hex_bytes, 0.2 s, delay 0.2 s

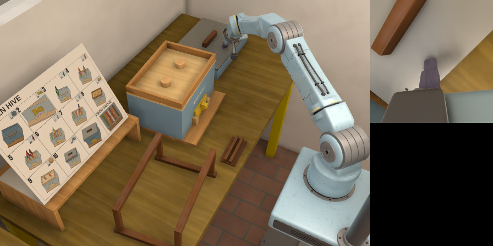R 184 1048 1502, -19 86 47, 92 0 38, 0. Camera 1125, 0 72 70, 100 0 0

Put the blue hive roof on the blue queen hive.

71F88277D800800800FF0
